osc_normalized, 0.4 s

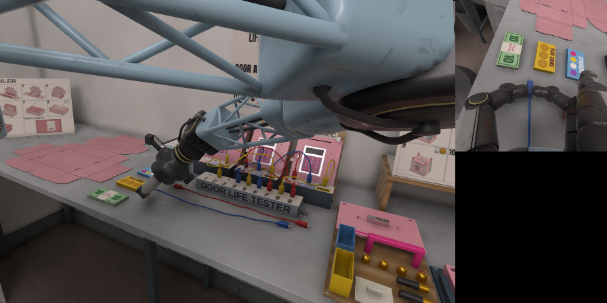R 351 517 39, -50 49 -71, 58 80 14, 5, tips 0 -17 157, 30 103 174, 0 12 160, -30 101 174. Base. Camera 375 -188 402, 27 90 -34, 96 -27 5

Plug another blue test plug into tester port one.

[-0.410, -0.341, 0.059, -0.134, -0.163, 0.148, 1.00, 0.000, 0.007, -0.003, 0.000, 0.000, 0.000, 0.000, -0.011, -0.008, 0.000, -0.043, 0.023, 0.000, 0.000, 0.000]
